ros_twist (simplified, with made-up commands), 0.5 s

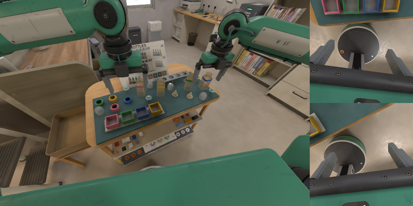R 485 -310 981, 0 0 -100, 0 -100 0, 110. L 422 40 1029, 0 0 -100, 0 -100 0, 110. Base. Camera 130 -9 1278, 64 -10 -76, -15 -99 0

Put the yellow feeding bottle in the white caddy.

right_twist: {linear: {x: 0.001, y: -0.003, z: -0.002}, angular: {x: 0.00, y: 0.00, z: 0.00}}
right_gripper: {position: 0.110}
left_twist: {linear: {x: 0.001, y: -0.004, z: 0.000}, angular: {x: 0.00, y: 0.00, z: 0.00}}
left_gripper: {position: 0.110}
cmd_vel: {linear: {x: 0.066, y: -0.203}, angular: {z: 0.245}}
